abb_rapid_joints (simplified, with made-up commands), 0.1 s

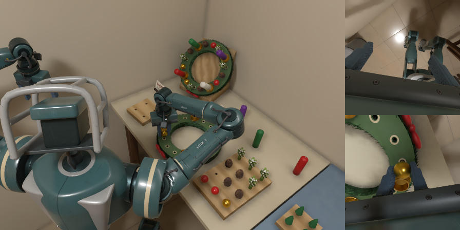R joints 115 42 -112 112 -74 80 39, 416 -168 869, -1 -1 -100, -43 90 -1, 30. L joints -4 126 40 113 -43 102 -137, 302 286 1084, 0 0 -100, 0 -100 0, 110. Torso joints 252. Base. Camera -351 -334 1716, 72 12 -68, 19 -98 2
T_ROB_R: MoveAbsJ [115.5,42.5,-111.7,111.6,-73.9,80.5,38.8], v10, fine, tool0;
T_ROB_R: g_MoveTo 30.4;
T_ROB_L: MoveAbsJ [-4.0,125.7,39.9,113.2,-42.8,101.5,-137.4], v10, fine, tool0;
T_ROB_L: g_MoveTo 110.0;
Set_torso [252.5];
Set_base [0.0,0.0,0.0];

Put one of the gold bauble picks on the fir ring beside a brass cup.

T_ROB_R: MoveAbsJ [114.9,42.4,-112.0,111.7,-74.6,79.9,39.0], v40, fine, tool0;
T_ROB_R: g_MoveTo 26.5;
